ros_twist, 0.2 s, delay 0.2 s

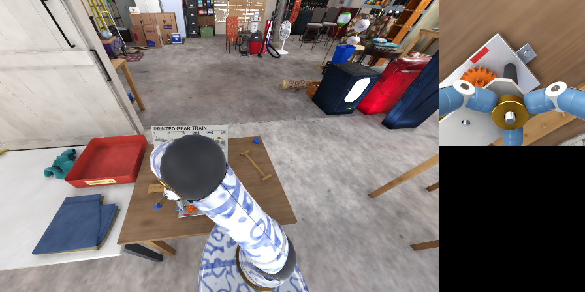R 323 295 99, 1 0 -100, 94 35 1, 25, tips 0 -23 132, 17 10 132, -15 10 132. Base. Camera 19 142 778, 68 -8 -73, -11 -99 0

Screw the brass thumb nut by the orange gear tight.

twist: {linear: {x: -0.006, y: -0.002, z: -0.001}, angular: {x: 0.02, y: 0.00, z: -2.22}}
gripper: {position: 0.010}
thumb: {thumb_x: 0.000, thumb_y: 0.000, thumb_z: 0.000}
index: {index_x: 0.000, index_y: 0.000, index_z: 0.000}
middle: {middle_x: 0.000, middle_y: 0.000, middle_z: 0.000}
cmd_vel: {linear: {x: 0.000, y: 0.000}, angular: {z: 0.00}}
